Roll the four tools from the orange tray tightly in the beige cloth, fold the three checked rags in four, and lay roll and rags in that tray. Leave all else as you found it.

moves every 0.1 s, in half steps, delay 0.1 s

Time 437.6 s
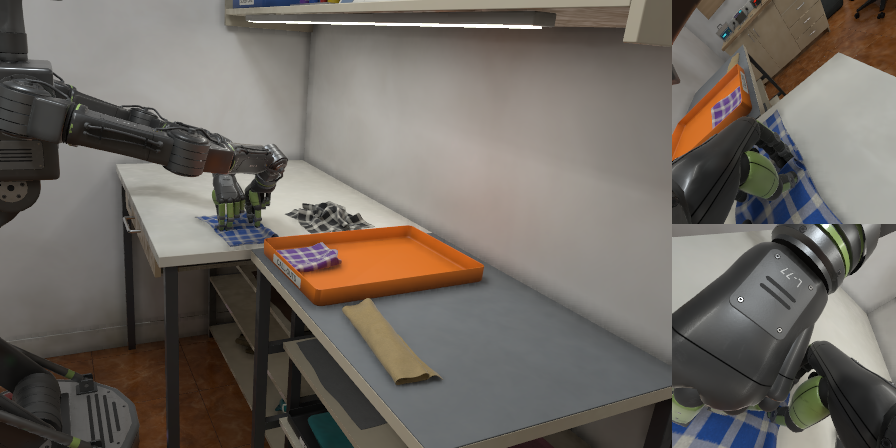C518 R449623638500600502457498590024t514518625i521556625m504557625r490540566l479539559e424560553 L434621619501600499457502590011t515470625i521444625m504444625r490460566l479461560e360567678

Rt502512500
hold
hold
hold
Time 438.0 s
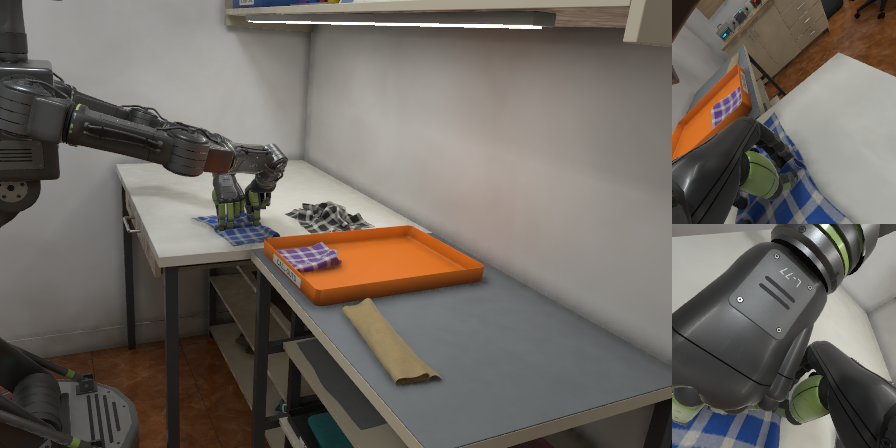C518 R449623638500600502457498590013t516529625i521557625m504557625r490540566l479539559e424560553 L434621619501600499457502590011t515469625i521444625m504444625r490460566l479461560e360567678

hold
Rt499508499i503497500m502495500 Lt500493500i502503500m502504500
Ri503496500 Li503504500m502505500
Rt500508499i502496500 Lt500493500i502505500
Rt500507500i500495500m501494500 Lt500492499i501505500m500506500
Rt500506500i500495500m500494500 Lt500496499i500506499m500506499
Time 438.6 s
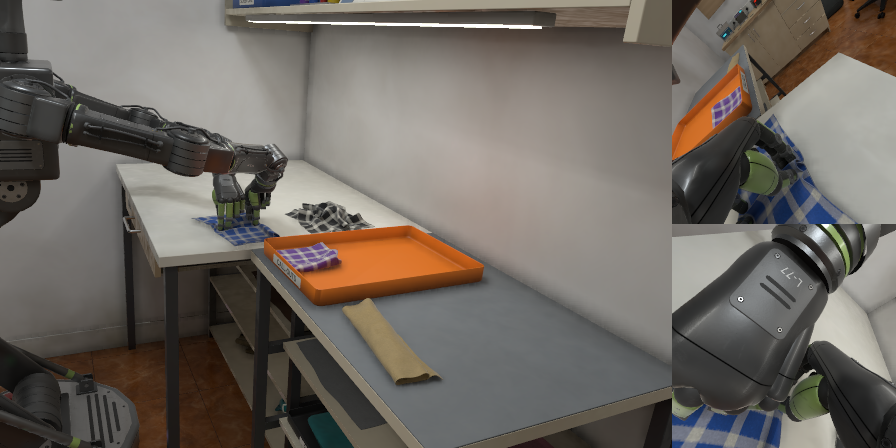C518 R449623638500600502457498590004t515534625i524553626m506553626r490540566l479539559e424560554 L434621619501600499457502590004t515466626i524447626m506447626r490460566l479461560e360567678

Rt500502499i500494499 Lt500492498i499503499m500503499
Rt500510497m500496498 Lt501483495i498507497m499507496r500500498l500500498
Rt501518494i498492497m499493496r500500498l500501498 Lt502475491i497509496m499509494r500500497
Rt502525491i497490496m499491494r500500497l501500497 Lt502472490i497511496m499511494l501500497
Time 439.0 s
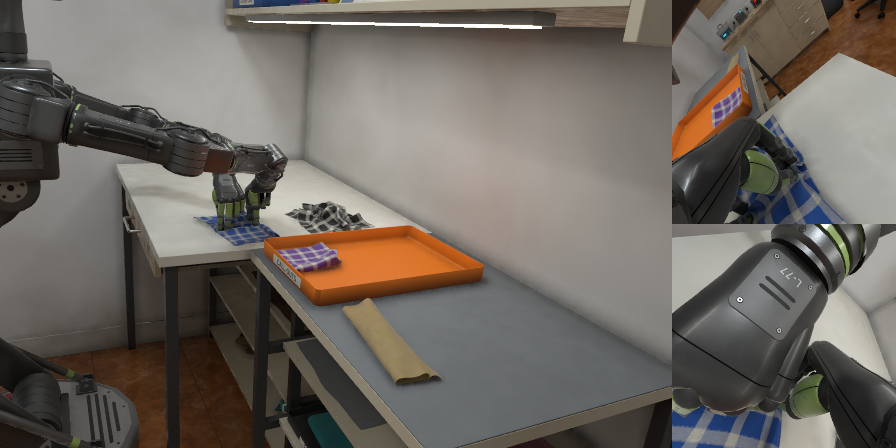C518 R449623638500600502457498590000t515534625i524549625m506548626r490540566l479539559e424560554 L434621619501600499457502590002t515466626i524450626m507449626r490460566l479461559e360567678

Rt502527490m499490494l501501497 Lr500500497
Ri496490496r500500497l501501498 Lr500500497l501499498
Rr500500497l501500498 Ll500500498
Rl500500498 Li496510496r500500497l500500498
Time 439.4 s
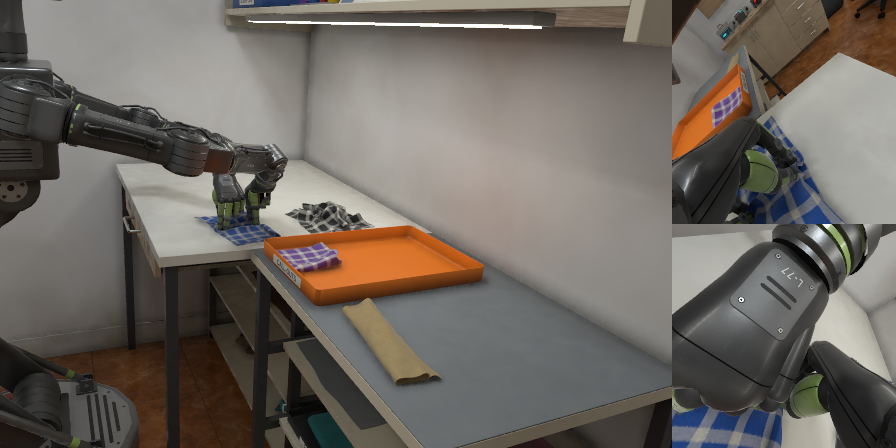C518 R449623638500600502457498590000t514536625i525548625m503547625r490540562l479540556e424560553 L434621619501600499457502590000t515466626i524451625m509450626r490460561l479460556e360567678

Rr500500497l500500498 Lt502472490l500500498
Rl500500498 Lr500499497l500499498
Rr500501497l500501498 Ll500499498
Rl500501498 Li498511495m497511494r500499498l500499498
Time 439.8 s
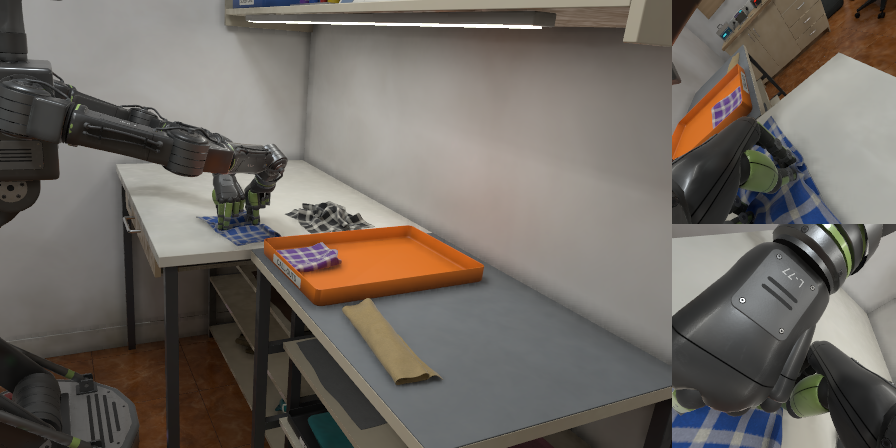C518 R449623638500600502457498590000t514537625i524548625m502547625r490540558l479540553e424560553 L434621619501600499457502590000t515465626i523450626m509450626r490459558l479459553e360567678

R500498500r500501498 L496502501l500499498
R500492498r500501499l500501499 L496496501r499499499
R503484495r500501499l500501499 L493490503
R504478493 L493482503r499499499
R504472493r499501499 L493474505r500499499
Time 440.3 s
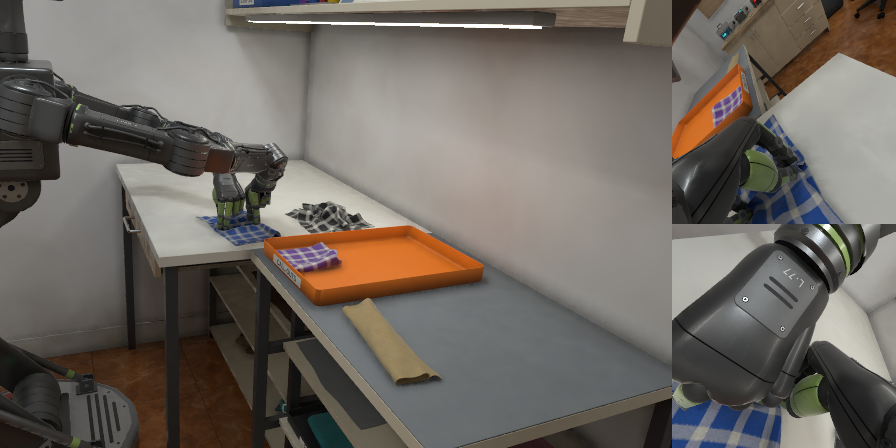C518 R449621637499600502457498590000t514537625i524548625m502547625r490542557l478542551e425559552 L433620620501600499457502590000t515465626i525450626m509449626r490458557l478458551e359567679

R502470492r499501499 L492472507r500498499
R502470492 L492472507
R504472491 L492474507m496512494
R504476493r500501500 L493480505
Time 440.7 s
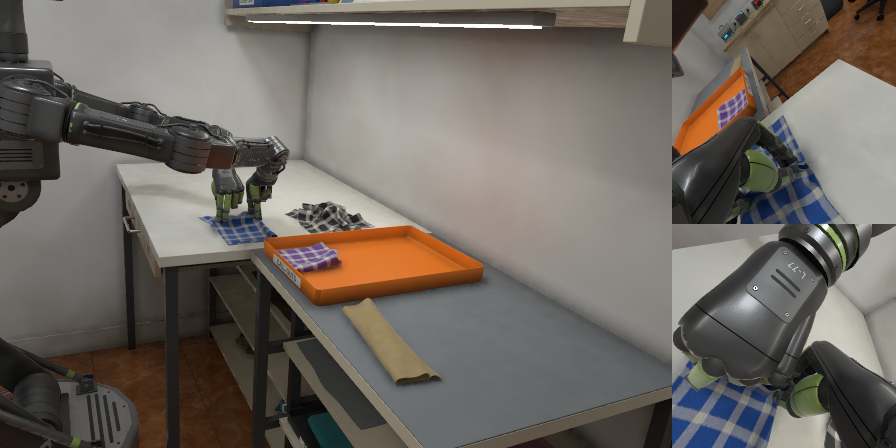C518 R450617636500600502457498590000t514537625i524548625m502547625r490542556l478542551e425557550 L432615621501600499457502590000t515465626i525450626m509449626r490457556l478458551e358565681

R503484497 L495486503
R500490498 L496490501
hold
hold
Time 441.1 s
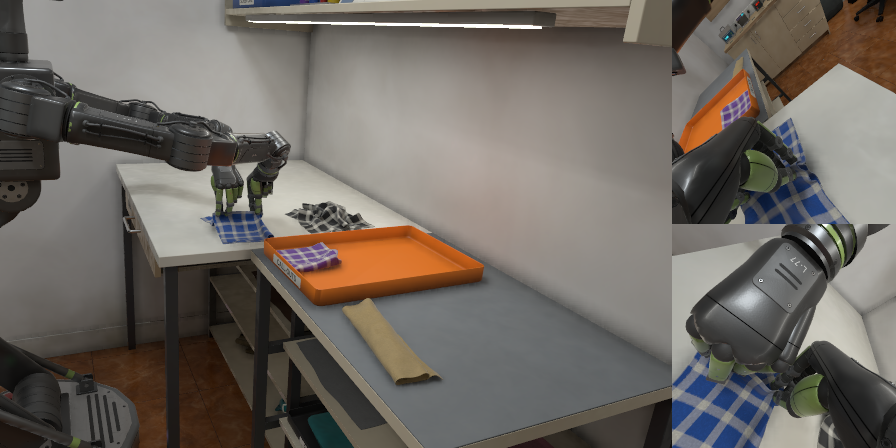C518 R451614635500600502457498590000t514537625i524548625m502547625r490543556l478542551e426556549 L432612622501600499458502591000t514465626i525450625m502450626r490457556l478458551e358563682

hold
R500488498 L496492499
R498478498 L497482497e503484503
R497464495 L495466497
R497450495 L493454494
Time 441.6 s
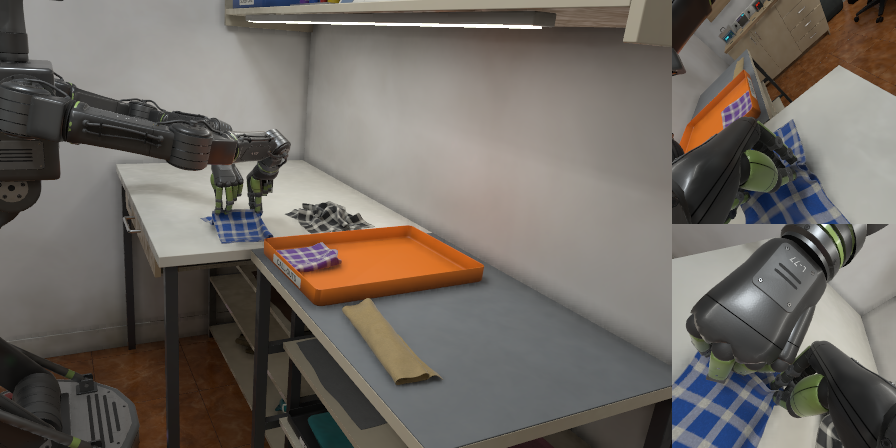C518 R450611634500600502457498590000t514537625i524548625m502547625r490543556l478542551e427554548 L432610622501600499458502591000t514465626i525450625m502450626r490457556l478458551e358561683

R495438495e508466493 L493442494
R495432493 L493434492
R495432487 L492434488
R492436482 L490440481
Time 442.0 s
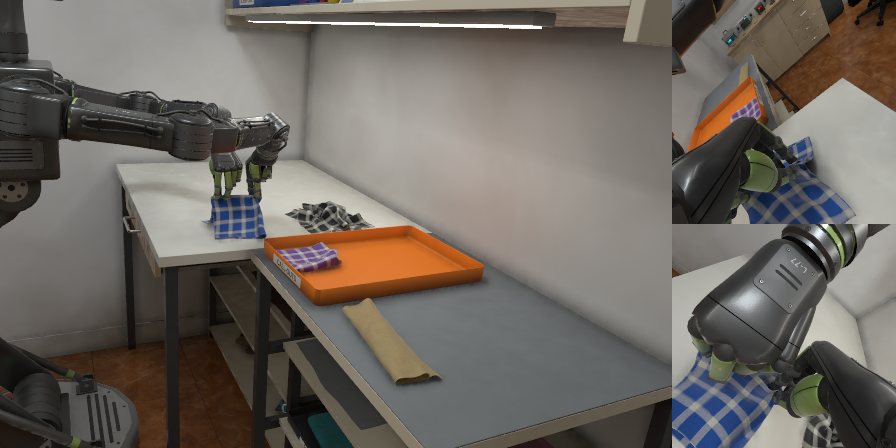C518 R450599633500600502457498590000t514537625i524548625m502547625r490543556l478542551e428548544 L431597621501600499458502591000t514465626i525450625m502450626r490457556l478458551e359555684

R491444474 L489446473
R489452465 L489452465
R489456457 L487460458
R488460452e504478452 L485464454
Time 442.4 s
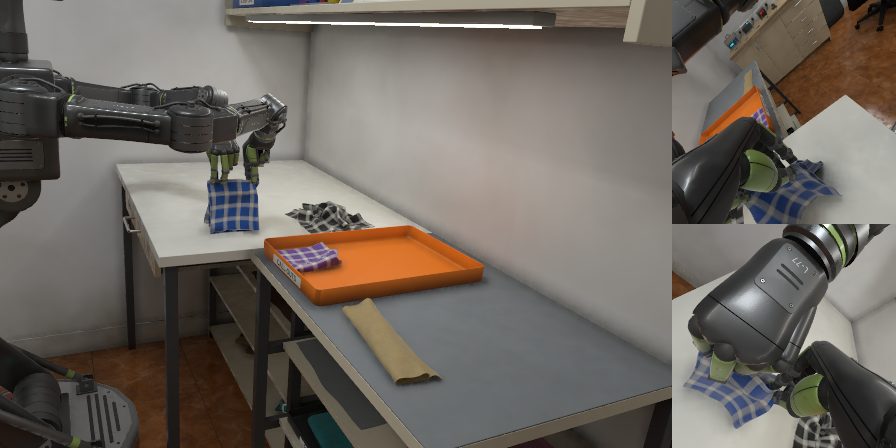C518 R448589628500600502457498590000t514537625i524548625m502547625r490543556l478542551e429544539 L429588616501600498458502591000t514465626i525450625m502450626r490457556l478458551e361551683

R488464450 L486466452
R488464450500500502500 L486466452e518476481
R487468454 L487470456e516476483
R490472463 L489474465
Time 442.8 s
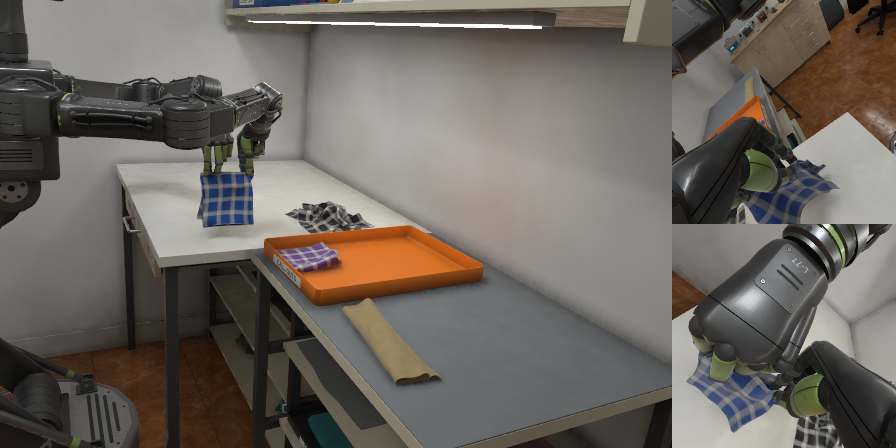C518 R446582618500600502457498590000t514537625i524548625m502547625r490543556l478542551e430540527 L427581606501600499458502591000t514465626i525450625m502450626r490457556l478458551e364546679

R491480474 L491482476
R493484484 L493486484
hold
R498494500m503491495 L496496499
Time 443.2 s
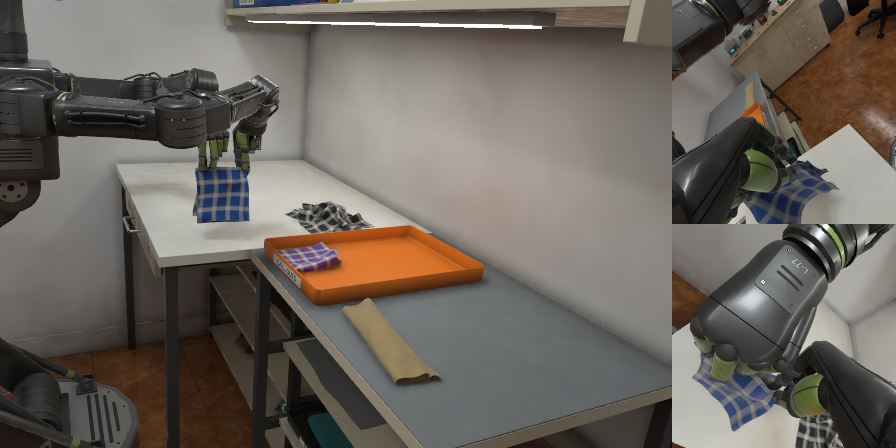C518 R445578611500600502457498590000t514538625i524548625m502547625r490543556l478542551e429539521 L425577599501600499458502591000t514465626i525450625m502450626r490457556l478458551e366543677

hold
hold
Rt503523491
hold
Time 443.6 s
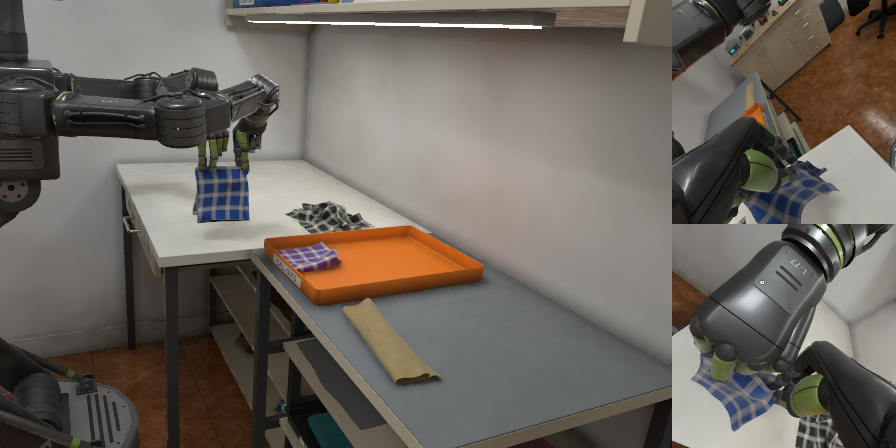C518 R445577611499600501457498590000t514538625i524548625m504548625r490543556l478542551e429539521 L425576599501600499458502591000t514465626i525450625m502450626r490457556l478458551e367543677

hold
hold
hold
hold
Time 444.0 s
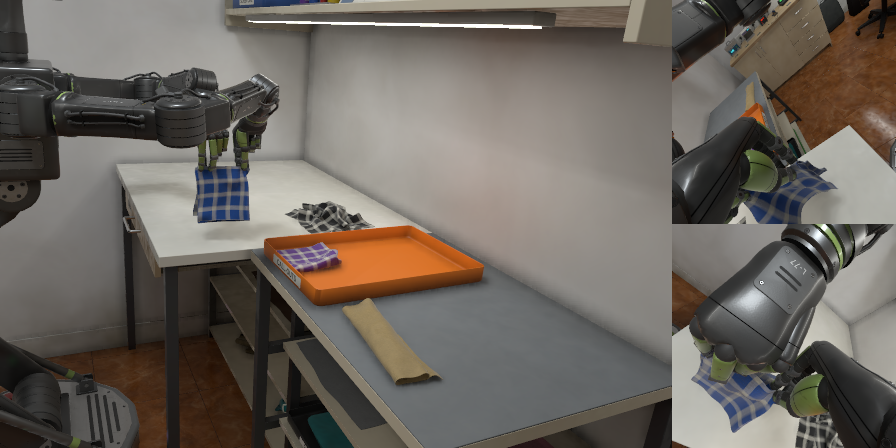C518 R445577611499600501457498590000t514538625i524548625m504548625r490543556l478542551e429538521 L425576599501600499458502591000t514465626i525450625m502450626r490457556l478458551e367543677

hold
hold
hold
hold
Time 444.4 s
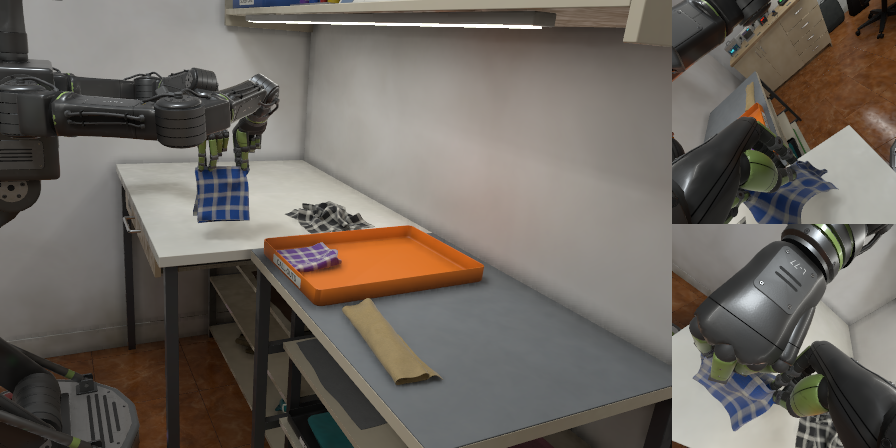C518 R445577611499600501457498590000t514538625i524548625m504548625r490543556l478542551e429538521 L425576599501600499458502591000t514465626i525450625m502450626r490457556l478458551e367543677

hold
hold
hold
hold
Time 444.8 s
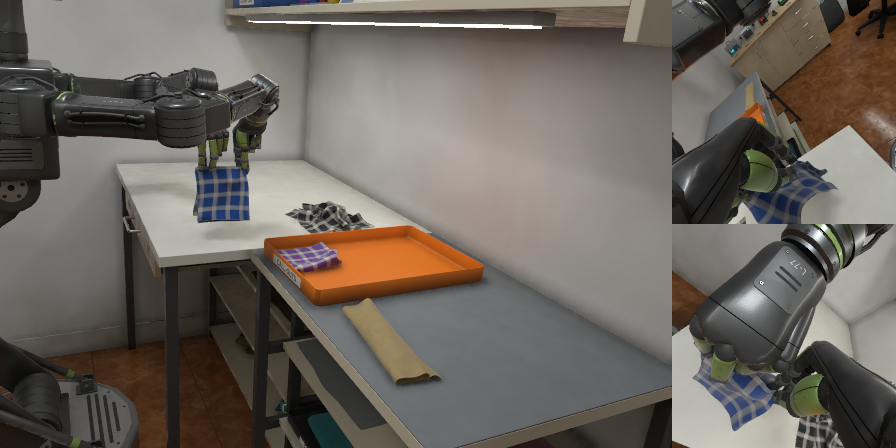C518 R445577611499600501457498590000t514538625i524548625m504548625r490543556l478542551e429538521 L425576599501600499458502591000t514465626i525450625m502450626r490457556l478458551e367543677

hold
hold
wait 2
B500497500
B500489500
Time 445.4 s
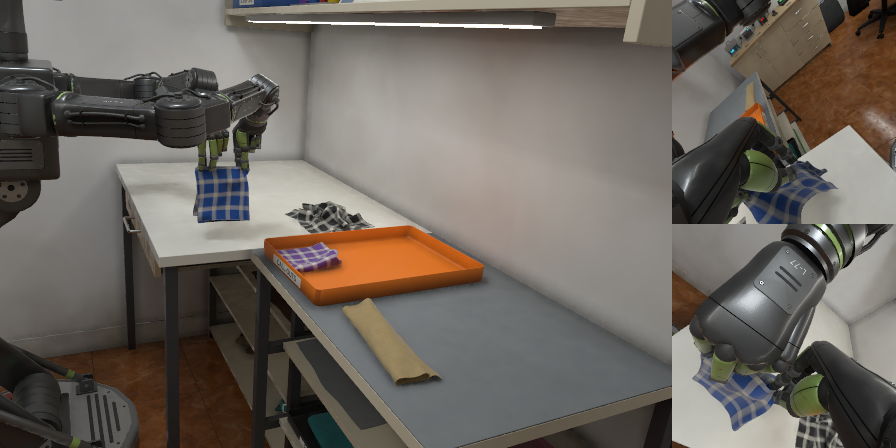C518 R445577611499600501457498590000t514538625i524548625m504548625r490543556l478542551e429538521 L425576599501600499458502591000t514465626i525450625m502450626r490457556l478458551e367543677

R498498498 B500478500
B499468500
B499460499
B499452499
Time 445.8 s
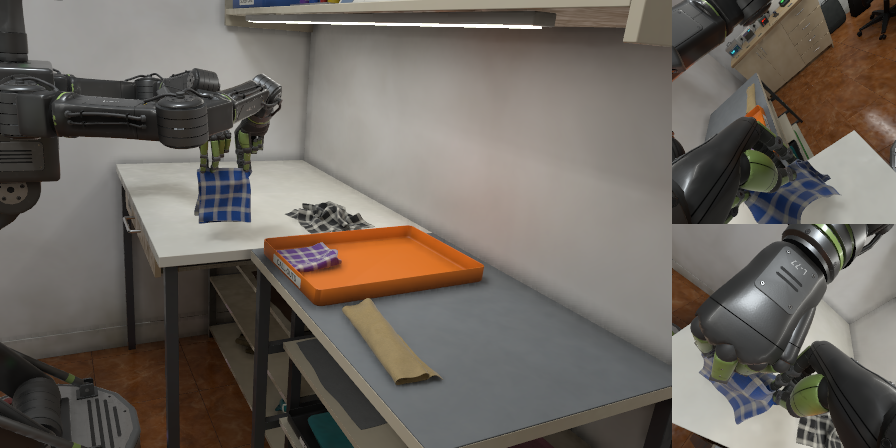C518 R448577605500600501457499590000t514538625i524548625m504548625r490543556l478542551e433538514 L428576593501600498458502591000t514465626i525450625m502450626r490457556l478458551e370543669

B500446499
B499443500
B499441499
B499440499
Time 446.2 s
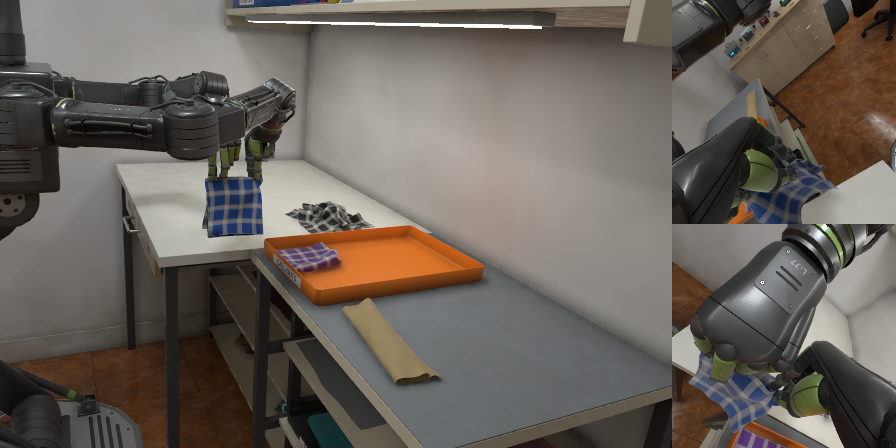C518 R457577583499600501457498590000t514538625i524548625m504548625r490543556l478542551e442538493 L438576571501600498458502591000t514465626i525450625m502450626r490457556l478458551e380543649

B500441499
B499444500
B499450500
B499457499
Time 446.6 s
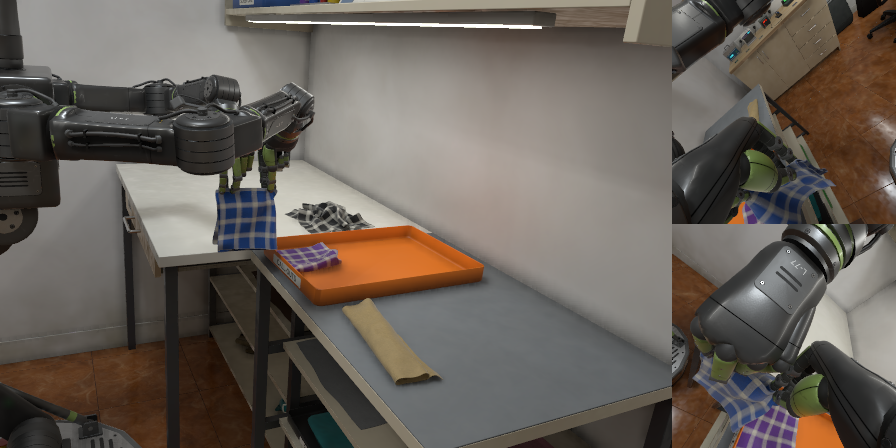C518 R468577559499600502457498590000t514538625i524548625m504548625r490543556l478542551e453538470 L449577548501600499458502591000t514465626i525450625m502450626r490457556l478458551e390543626

B500465499
B500473500
B500483500
B500492500
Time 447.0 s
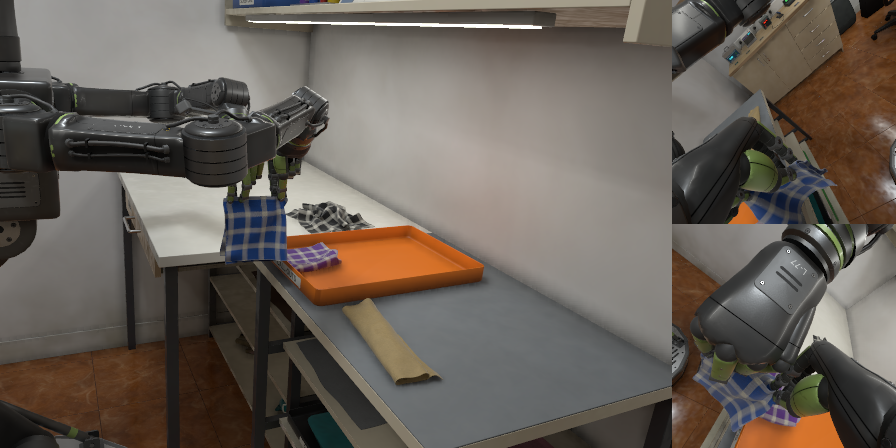C518 R475577544499600502457498590000t514538625i524548625m504548625r490543556l478542551e460538454 L456576532501600499458502591000t514465626i525450625m502450626r490457556l478458551e397543610

B505494500
B513487500
B522477500
B530467500
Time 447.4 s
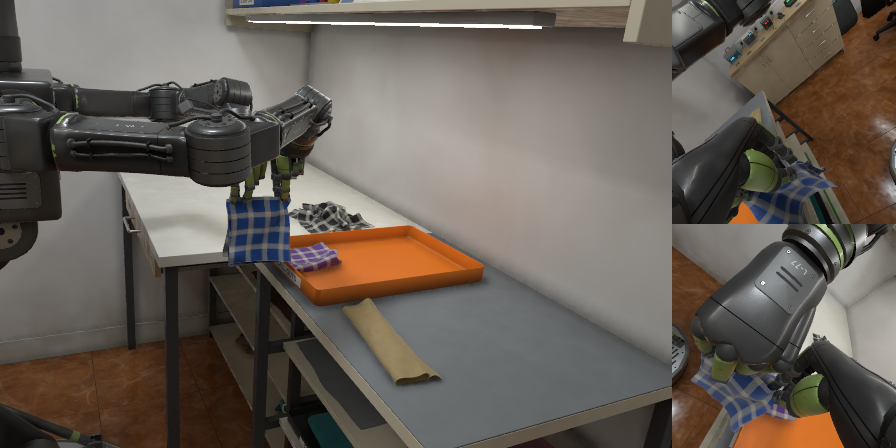C518 R478577543500600501457499590000t514538625i524548625m504548625r490543556l478542551e466539451 L459576531502600498458503591000t514465626i525450625m502450626r490457556l478458551e405543607

B537459500
B541455501
B542454501
B541455501
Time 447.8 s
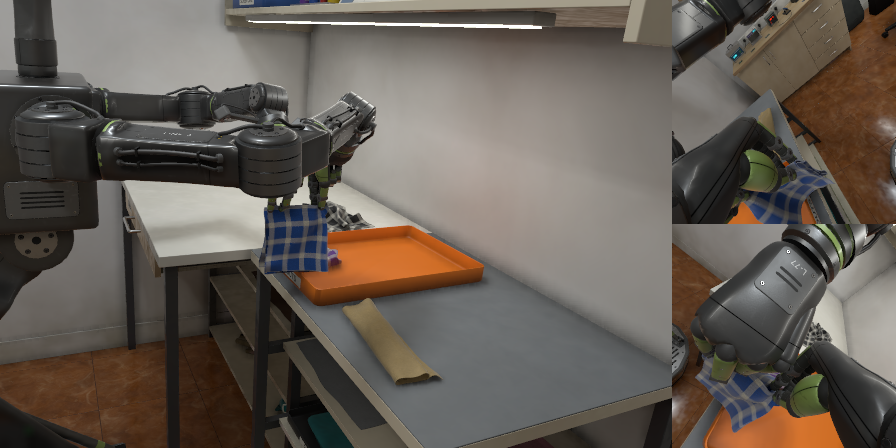C518 R499578534499600502458498591000t514538625i524548625m504548625r490543556l478542551e483539444 L480577522501600499458502591000t514465626i525450625m502450626r490457556l478458551e422543600

B539458500
B534463500
B527470500
B520478500
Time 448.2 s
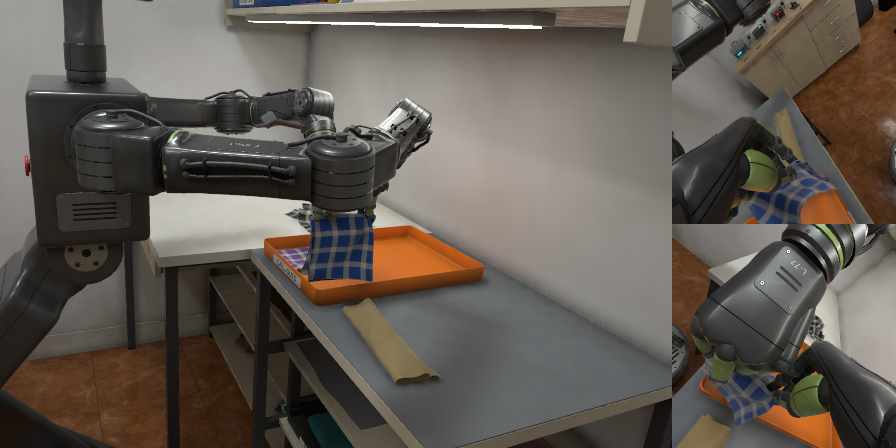C518 R525578524499600502457498590000t514538625i524548625m504548625r490543556l478542551e510538433 L505577512501600499458502591000t514465626i525450625m502450626r490457556l478458551e448543589

B511488500
hold
hold
hold
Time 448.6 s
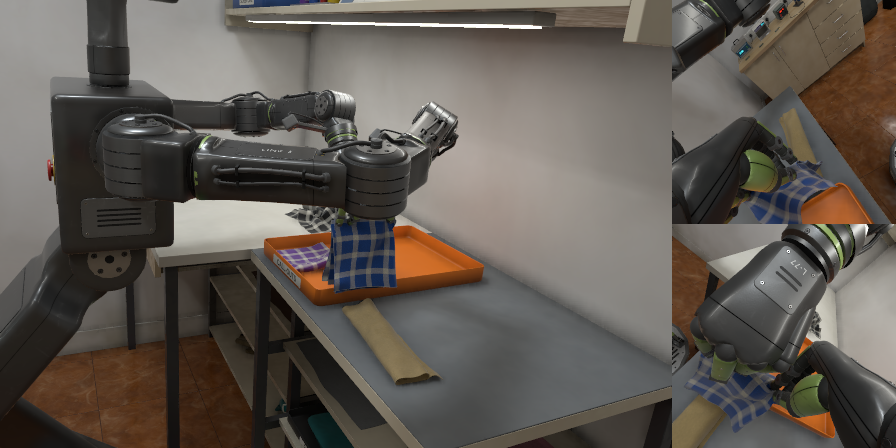C518 R530577522499600502457498590000t514538625i524548625m504548625r490543556l478542551e514538432 L510576510501600499458502591000t514465626i525450625m502450626r490457556l478458551e451543588

hold
hold
hold
hold
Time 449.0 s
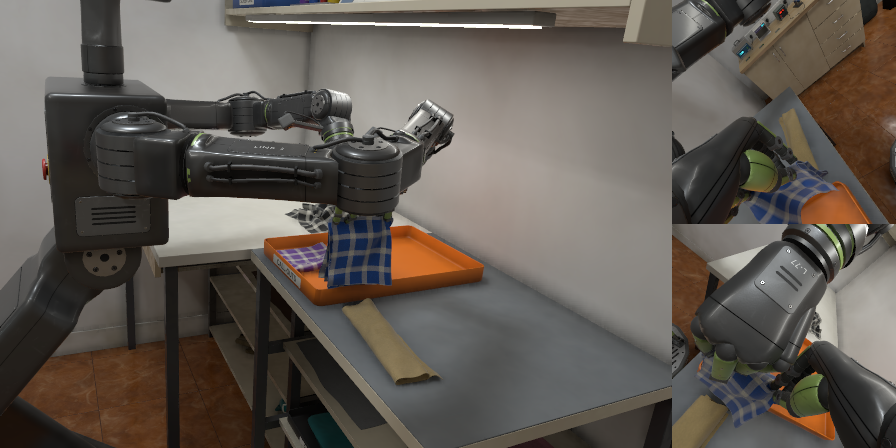C518 R529577522499600501457498590000t514538625i524548625m504548625r490543556l478542551e514539432 L510576510501600498458502591000t514465626i525450625m502450626r490457556l478458551e452543588

hold
hold
hold
hold
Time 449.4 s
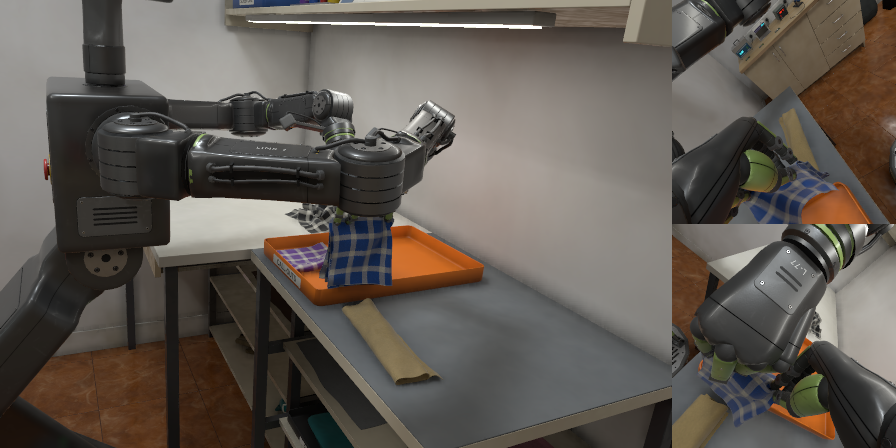C518 R529577522499600502457498590000t514538625i524548625m504548625r490543556l478542551e514538432 L510576510501600498458502591000t514465626i525450625m502450626r490457556l478458551e452543588

hold
hold
hold
hold
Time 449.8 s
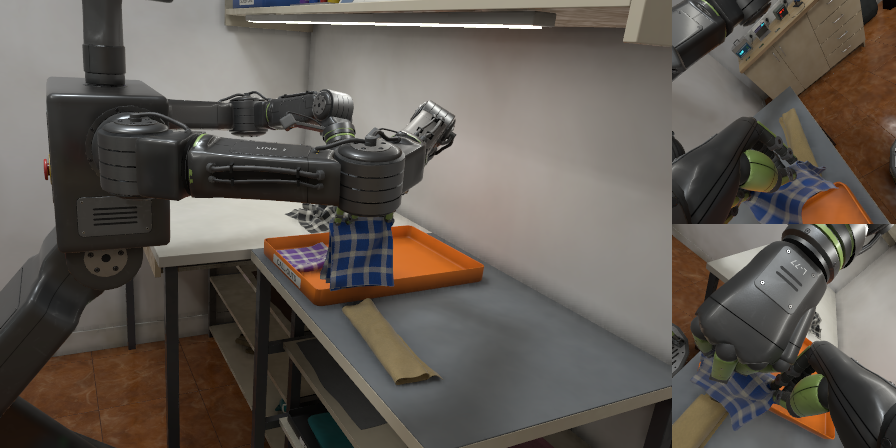C518 R530577522499600502457498590000t514538625i524548625m504548625r490543556l478542551e514539432 L510576510501600499458502591000t514465626i525450625m502450626r490457556l478458551e452543588

hold
hold
hold
hold
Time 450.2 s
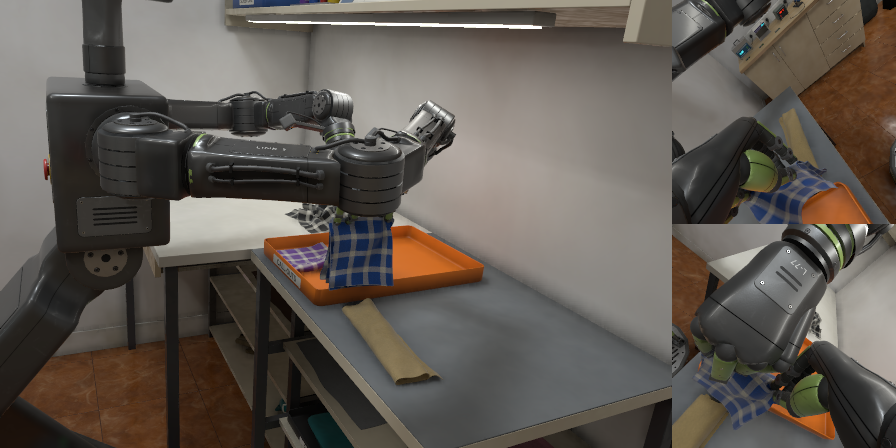C518 R529577522499600501457498590000t514538625i524548625m504548625r490543556l478542551e514539432 L510576510501600498458502591000t514465626i525450625m502450626r490457556l478458551e452543588

hold
hold
hold
hold
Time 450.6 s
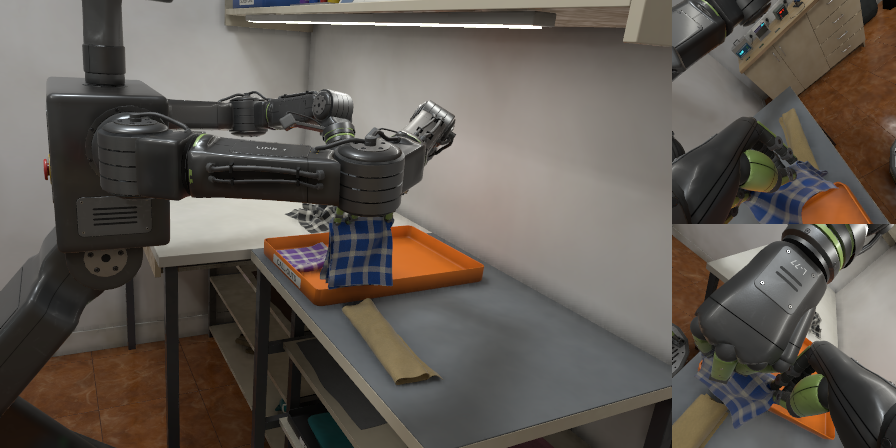C518 R529577522499600501457498590000t514538625i524548625m504548625r490543556l478542551e514539432 L510576510501600498458502591000t514465626i525450625m502450626r490457556l478458551e452543588

hold
R500500498497500497500 L501500496497500497500
R504502493491500496500 L504502491491500496500
R511502486481500492500 L510504484481500492500
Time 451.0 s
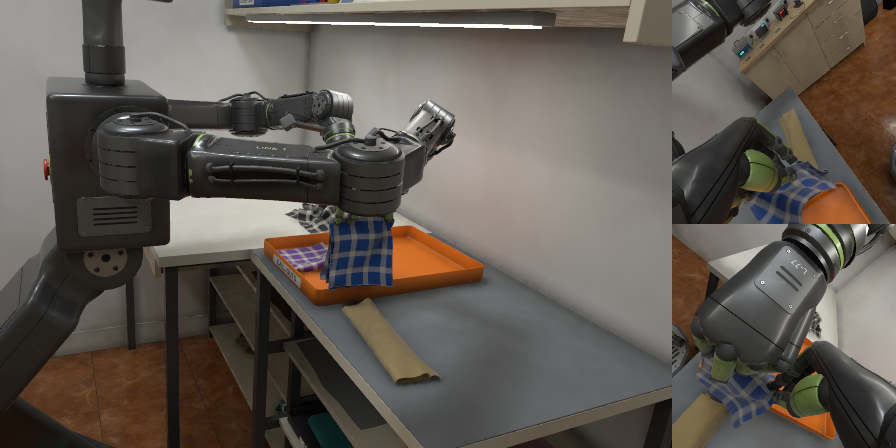C518 R530578521500600500457501590000t514538625i524548625m504548625r490543556l478542551e514538432 L511577509502600497458504591000t514465626i525450625m502450626r490457556l478458551e452545588

R516506481476500489500 L516508481476500489500
R516512481472500486500 L517514479472500486500
R514516481470500485500 L515518479468498485500
R512522484470500485500 L510524482468498487500
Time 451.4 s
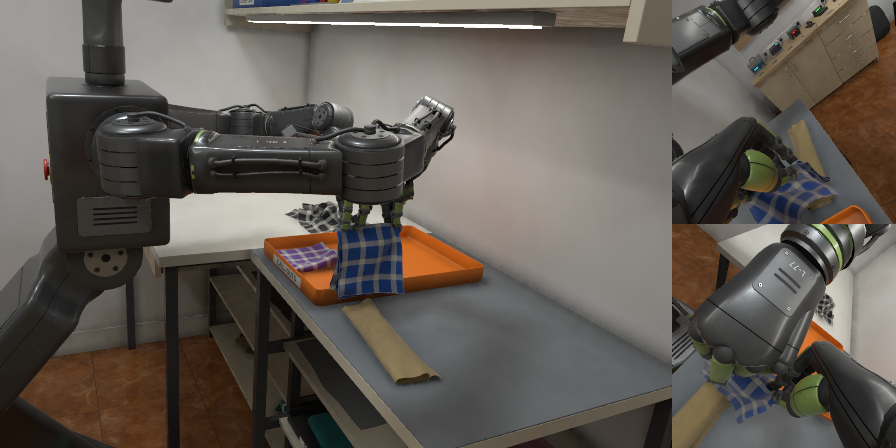C518 R533580517508599485458517589000t514538625i524548625m504548625r490543556l478542551e514535435 L514579505509598482459520589000t514465626i525450625m502450626r490457556l478458551e450552588

R506526491472500488500 L504530489472500488500
R501524496477500491500 L499526494480500489500
R500516500487500493500 L498518498485500493500
R498506498495500495500
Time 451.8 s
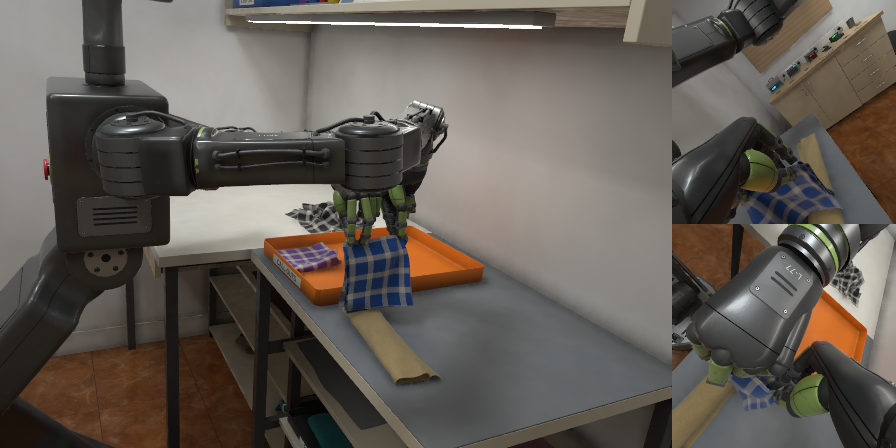C518 R536585514516593466460538583000t514538625i524548625m504548625r490543556l478542551e514533441 L517584502517591463461540583000t514465626i525450625m502450626r490457556l478458551e446565589

L496502499
R498498500
hold
hold
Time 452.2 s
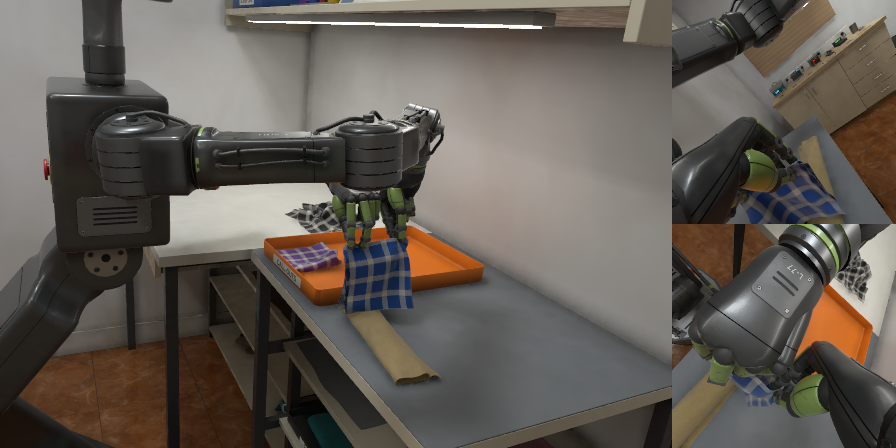C518 R536586514518591464461541583000t514538625i524548625m504548625r490543556l478542551e514533442 L517586501519590461462544581000t514465626i525450625m502450626r490457556l478458551e445567589

hold
hold
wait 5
R497502505 L495502505
R493508513498500500500e500500518 L492508510498500500500
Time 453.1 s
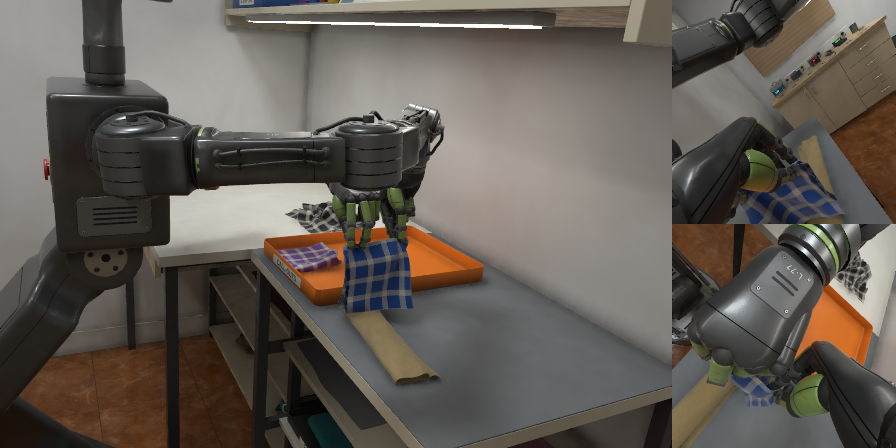C518 R536586514518591464461541583000t514538625i524548625m504548625r490543556l478542551e514533442 L517586501519590461462544581000t514465626i525450625m502450626r490457556l478458551e445567589

R487516524496500499500e498500526 L485514521497500497500
R483518533497500497500e499504534 L481518533495500497500
R479518542495498497500e496504546 L477520542494500499500
R478516546493498496500 L476516544494500499500
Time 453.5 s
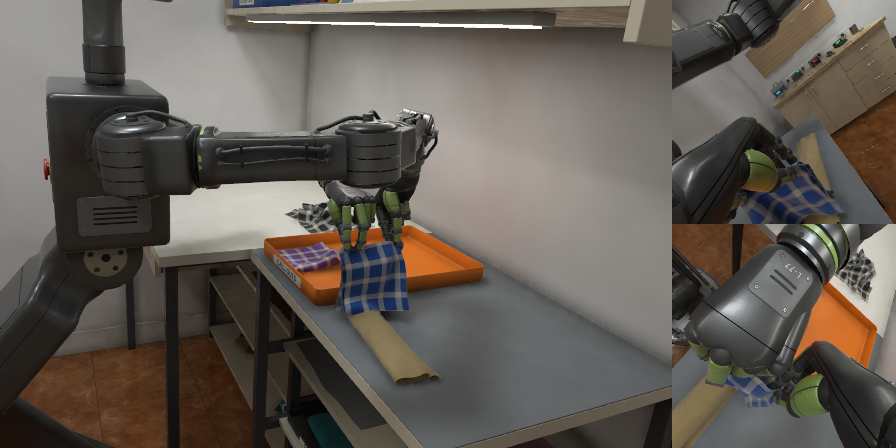C518 R534590518518591462461542582000t514538625i524548625m504548625r490543556l478542551e514533447 L515589506520589459462546580000t514465626i525450625m502450626r490457556l478458551e440570592

R477514548493500496500 L474516545495500497500
R478514546495500497500 L473516547495502497500
R478514546495500497500 L476516546494502499500e457516521
R478516544495500497500 L476516544494500499500e459514520
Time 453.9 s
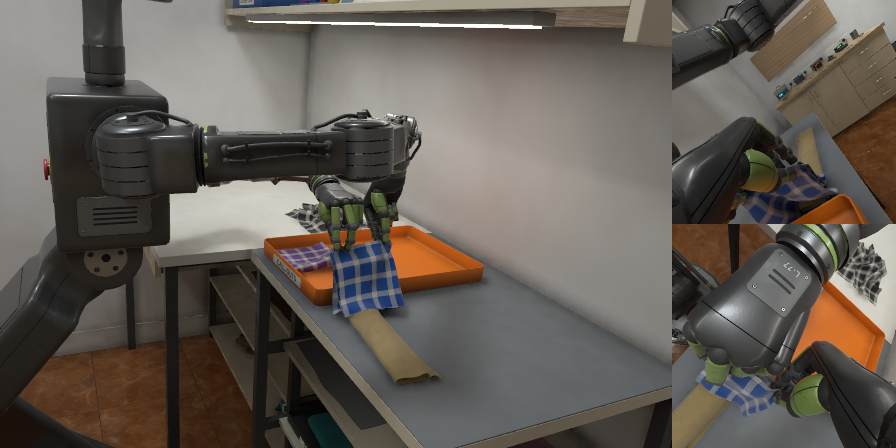C518 R528594530520588457462548579000t514538625i524548625m504548625r490543556l478542551e512535461 L510593517522586454464551578000t514465626i525450625m502450626r490457556l478458551e429576598

R479516542497500497500 L477518542494500499500e460516516
R481514539497500497500 L478518536494500499500
R487510530 L484512527
R492506517 L488508516
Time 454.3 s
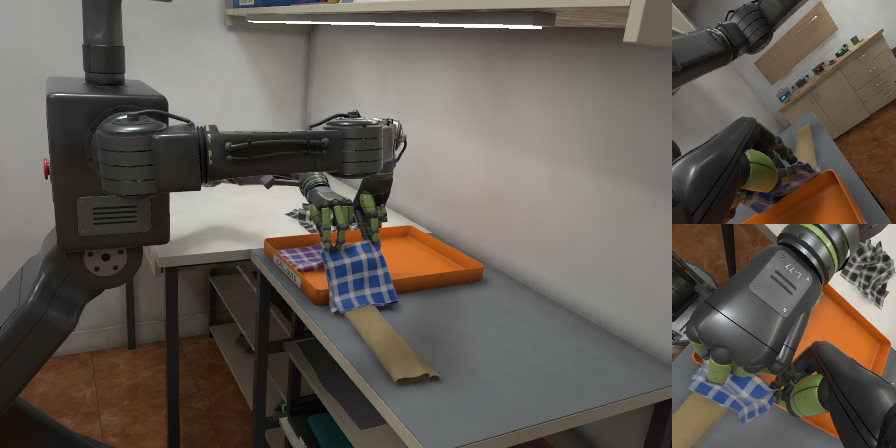C518 R524598539522586454463551577000t514538625i524548625m504548625r490543556l478542551e509536471 L505597526523584451464554576000t514465626i525450625m502450626r490457556l478458551e421579601

R497500505500500498500 L495502505500500500500
hold
hold
hold
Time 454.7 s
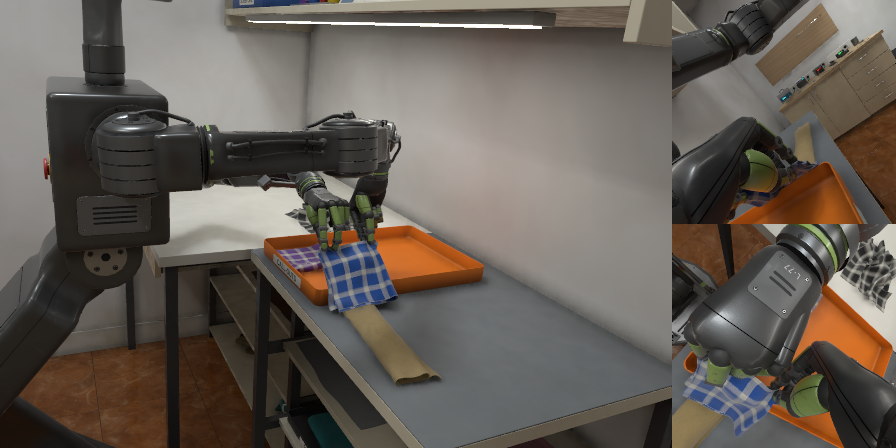C518 R523599540522586453463552577000t514538625i524548625m504548625r490543556l478542551e508537472 L505598528524584451464555576000t514465626i525450625m502450626r490457556l478458551e420579601

hold
R500500502 L496502501
R497506505 L492506507498500500500
R491512514498500500500 L487514514
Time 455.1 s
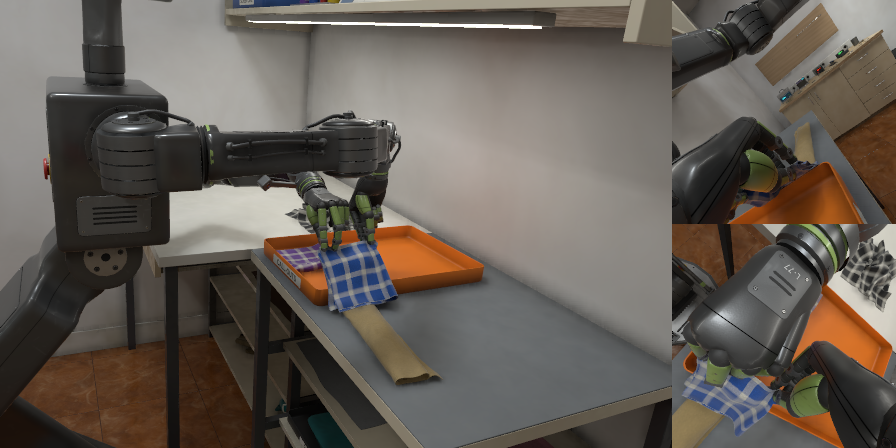C518 R523599541522586453463552577000t514538625i524548625m504548625r490543556l478542551e508537472 L505598528524584451464554576000t514465626i525450625m502450626r490457556l478458551e420579602

R487518522 L483520521498500500500
R484522527497498497500 L480524526498502500500
R484524527 L480526528496502499500
R484522527498500498500 L480526528
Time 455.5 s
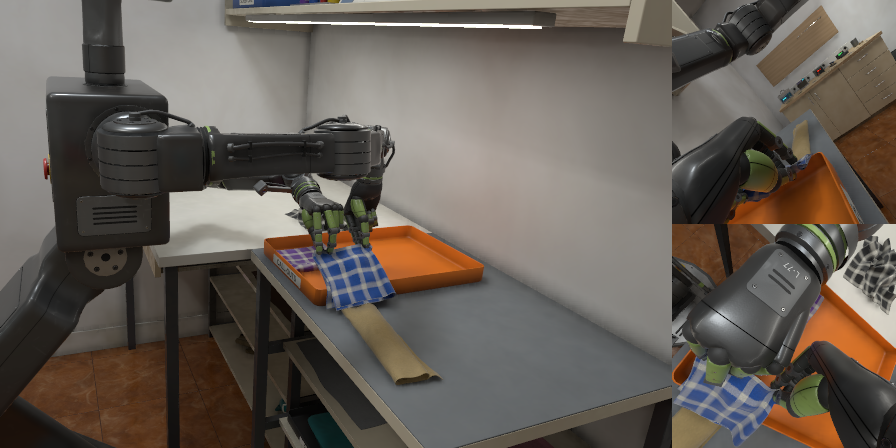C518 R519604546523584452463554576000t514538625i524548625m504548625r490543556l478542551e504540480 L501602534524583449465556575000t514465626i525450625m502450626r490457556l478458551e413583602

R484524527498500498500 L480526526498500500500
R484524527e475530540 L482526527498500500500
R486524528498500500500e470534543 L482528527
R486526528498500500500e466532542 L482528527
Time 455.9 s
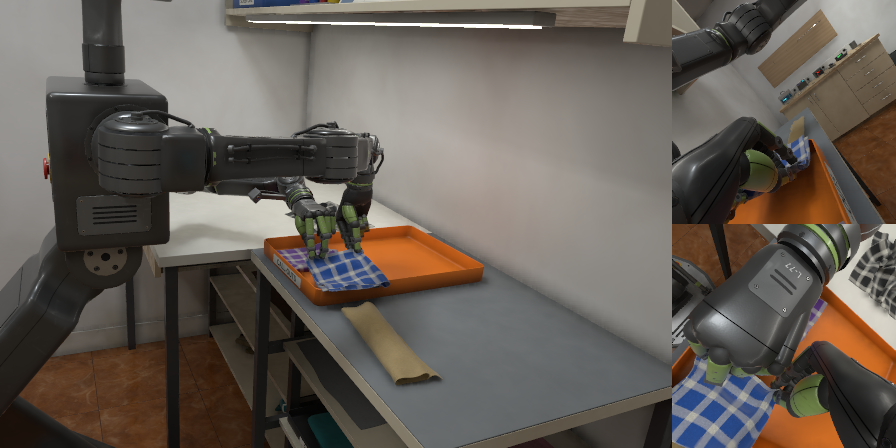C518 R516609553524584450464555575000t514538625i525548625m504548625r490543556l478542551e499545488 L498608540525581448466558574000t514465626i525450625m502450626r490457556l478458551e407585603

R484528527e465530538 L480528526498500502500
R488520526500500498500 L482522527498500500500
R489520522 L485524523
R492514517 L488518516
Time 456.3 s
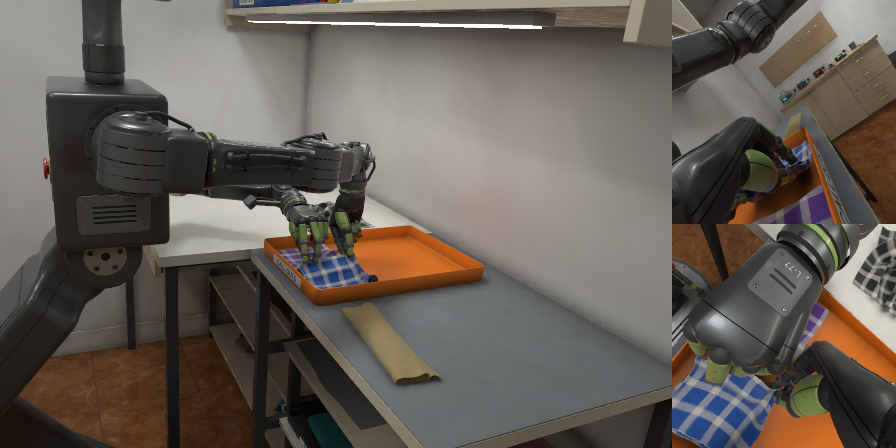C518 R513614558524583449464556575000t514538625i525548625m504548625r490543556l478542551e494549494 L494613546526581447466559573000t514465626i525450625m502450626r490457556l478458551e404586603

R496508509 L492512510
R500502502
R502498498
hold
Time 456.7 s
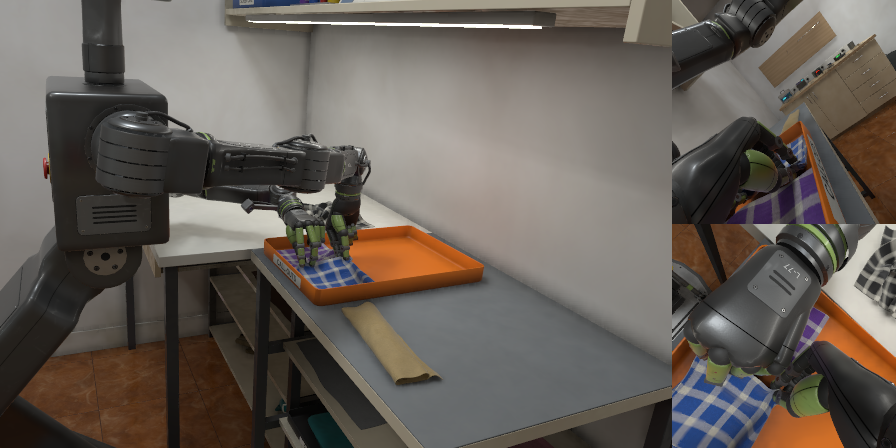C518 R511617562524583449464556575000t514538625i525548625m504548625r490543556l478542551e489551498 L493616549526581447466559573000t514465626i525450625m502450626r490457556l478458551e402587603

hold
R501496496i496491496 L497498497i496511496
R500494498t502514495i498498499m502498497r500499502l500499501 L496496499t502482493i498503498m504504496r500501502l500501501
R500492500t501497499i501512501m502512500r500496504l501499503 L496494501502500502500t501500498i500489501m504491499r500501504l501501503
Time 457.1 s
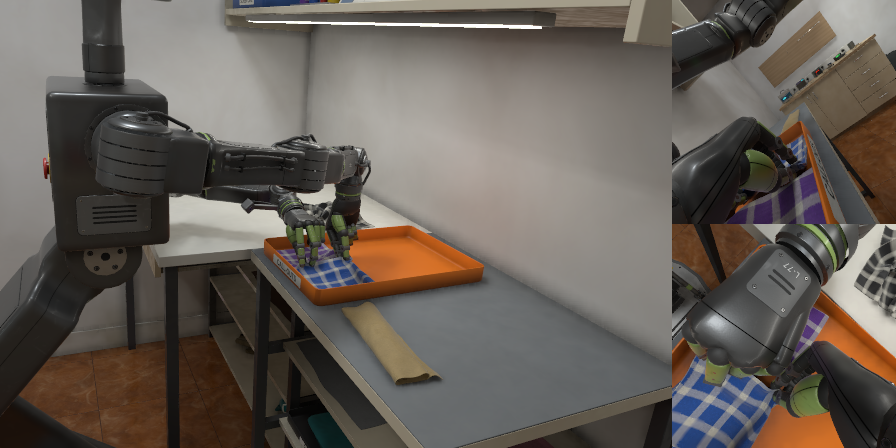C518 R511617562524583449464556575000t514538625i524549625m504548625r490543556l478542551e489551498 L493616549526581447466559573000t514465626i524450626m502450626r490457556l478458551e402587603

R498490502502500500500t501485500i501520501m501525502r500498508l501498507 L493494503t501513499i500480500m504479501r500504507l501502507
R495488503504498501500t500481500i500520500m501522500r500499507l500498504 L493492503t501516499i501480500m502481500r500502508l500501505
R493486505i499515499r500500505l500499502 L494486507504500501500i499485499m501485500
R492482507504500501500t500494500m501504499l500500502 L492482509506500501500i499494500m500494499l500500502e499480516
